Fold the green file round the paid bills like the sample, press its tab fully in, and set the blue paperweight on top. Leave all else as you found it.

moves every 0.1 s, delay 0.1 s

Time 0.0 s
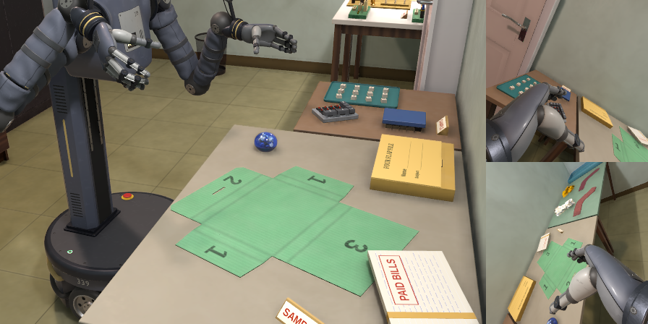C527 R450586543593536502490531405096t515488623i521606624m504606625r487607622l472604602e356620550 L524609654531531410405513471096t515512623i521394624m504394625r487393622l472396602e460663732

hold
R500498500 L500498500
R500492500e500492500 L500492500e500492500
R500485500e500485501 L500485500e499484501
R500479501e500479500 L500479501e500479500
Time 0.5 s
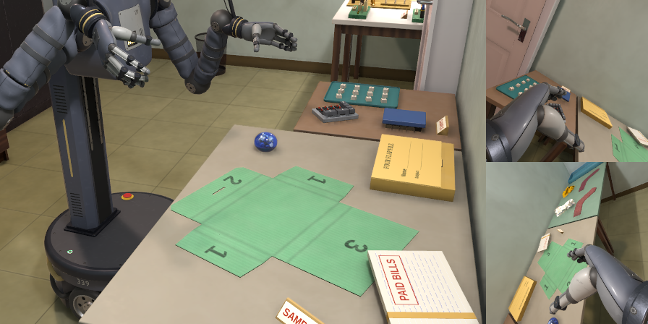C527 R450582543593536502490531405096t515488623i521606624m504606625r487607622l472604602e356616550 L524605654531531410405513471096t515512623i521394624m504394625r487393622l472396602e460659732

R500474501e502475497 L500474501e504478497
R500474500e502475497 L500474500e504478497
R500479500e500479500 L500479499e501479500
R500480500e499480500 L500480500e500480500
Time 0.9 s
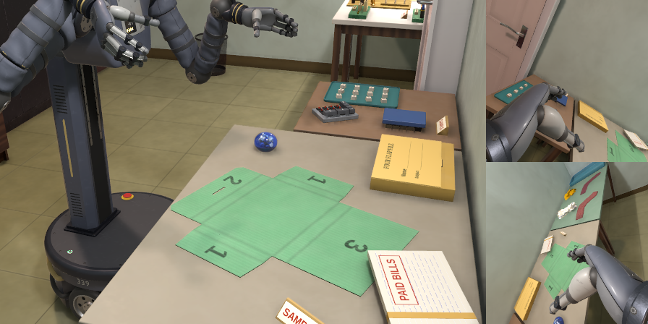C527 R450571543593536502490531405096t515488623i521606624m504606625r487607622l472604602e357606549 L524594654531531410405513471096t515512623i521394624m504394625r487393622l472396602e462649731

R499480500e500480500 L500480501e500480500
R500481500e500482501 L500481500e499481501
R500480500e500481501 L500481500e499480501
R500480500e499480501 L500481500e499480501
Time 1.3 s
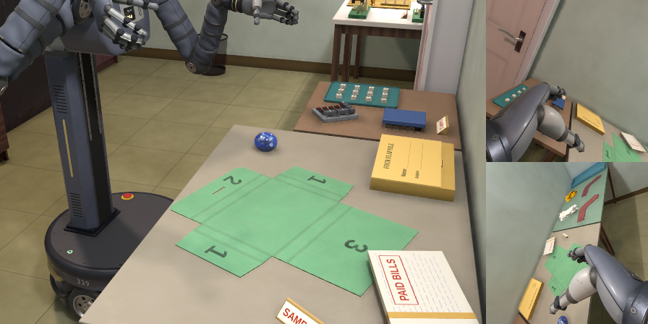C527 R450562543593536502490531405096t515488623i521606624m504606625r487607622l472604602e357597549 L524585654531531410405513471096t515512623i521394624m504394625r487393622l472396602e462640731

R500482500e499481501 L499481500e498480501
R500486500e498485503 L499486500e495482503
R500492500e498492503 L500492500e495489503
hold
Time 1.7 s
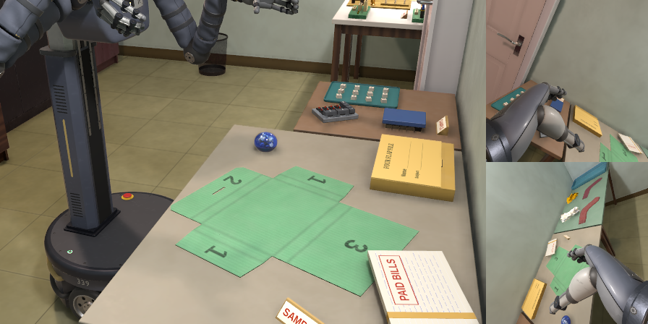C527 R450556543593536502490531405096t515488623i521606624m504606625r487607622l472604602e356590550 L524579654531531410405513471096t515512623i521394624m504394625r487393622l472396602e460633732

hold
hold
hold
hold
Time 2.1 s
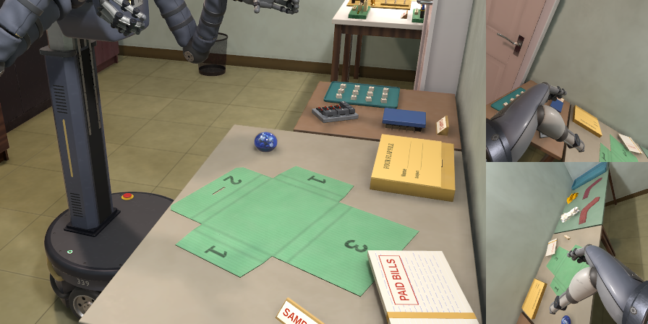C527 R450556543593536502490531405096t515488623i521606624m504606625r487607622l472604602e356590550 L524579654531531410405513471096t515512623i521394624m504394625r487393622l472396602e460633732

Re504503499
Re510508499 L500500500
Re514511500
Re515511500
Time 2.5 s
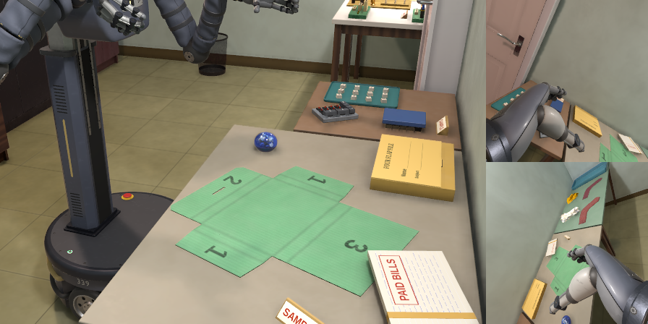C527 R450556543593536502490531405096t515488623i521606624m504606625r487607622l472604602e360593550 L524579654531531410405513471096t515512623i521394624m504394625r487393622l472396602e460633732

Re516511500
R501505498499499502500 L501502501502501500500
R508524489497495508500 L503510504508503498500
R515544482495491515500 L504518507513504496500
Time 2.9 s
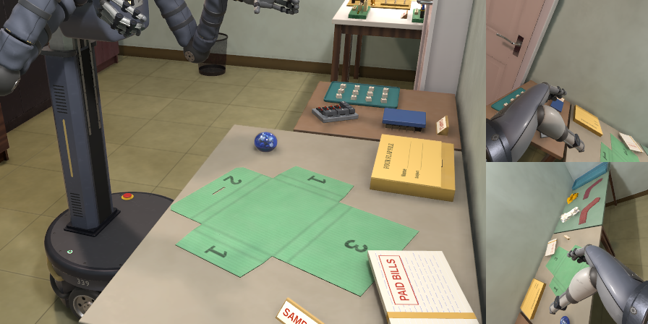C527 R451559542592539503490529405096t515488623i521606624m504606625r487607622l472604602e364597550 L524580654530534411405514473096t515512623i521394624m504394625r487393622l472396602e461633732

R519552488494489518500 L505520508515506495500
R521553498494486517500 L505520508516506495500
R525552506493484517500 L505521510516506495500
R528550511493482516500 L505520511516507495500
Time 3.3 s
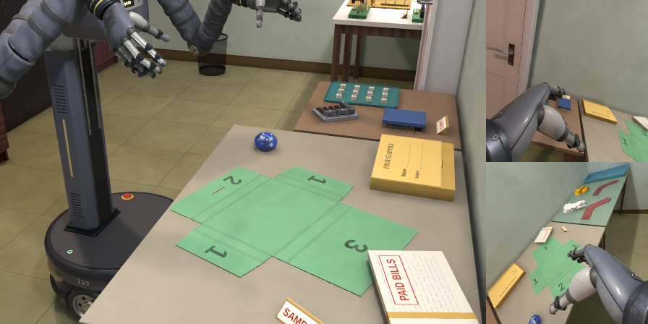C527 R461585539574565516505519402096t515488623i521606624m504606625r487607622l472604602e359599553 L527591659526554420405528488096t515512623i521394624m504394625r487393622l472396602e463628748

R531546517492480515500 L504520512515508495500
R533543523492478514500e514472481 L504519512515507495500
R532537527491478513500e523475481 L504518512514507495500
R529531527491479511500e532497490 L504516513513507495500
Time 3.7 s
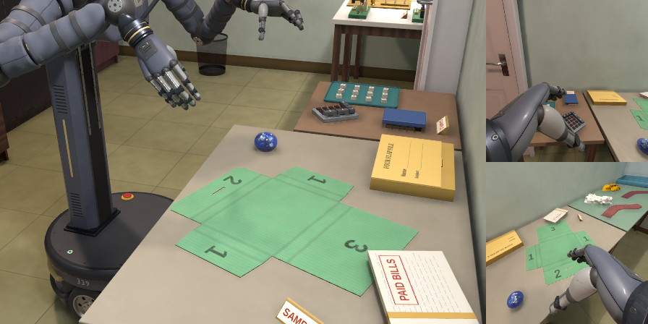C527 R474605549550582528533511406096t515488623i521606624m504606625r487607622l472604602e365589546 L528601664523569431407537506096t515512623i521394624m504394625r487393622l472396602e465622760

R530527531490478510500e541516498 L504516514513508494500
R532525536489476510500 L504516515514508494500
R532521538488476509500 L504516517514508494500
R530518540488476508500 L504515518513509493500
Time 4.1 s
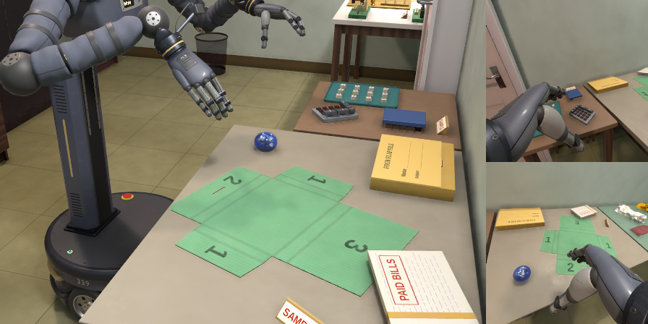C527 R487617563527592527563505422096t515488623i521606624m504606625r487607622l472604602e384597546 L530608672522580444413542525096t515512623i521394624m504394625r487393622l472396602e466613772

R528514541487476507500 L503514518513510493500
R526510540486476506500 L503513518513509493500
R525508540485476505500 L504512519513509493500
R524506540485476505500 L504512519513510492500
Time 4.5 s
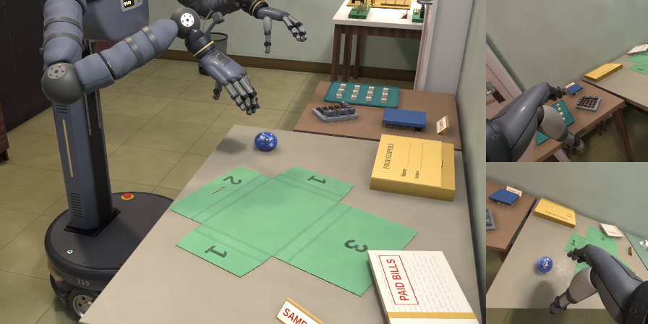C527 R498623580508599513587499450096t515488623i521606624m504606625r487607622l472604602e405603552 L532615680525587457423544546096t515512623i521394624m504394625r487393622l472396602e466603782

R522502540485476504500 L505510520512510492500
R520500539484477503500 L504509521512510492500
R519499538483478503500 L504507521512510491500
R518497538483478502500 L505506521511510491500
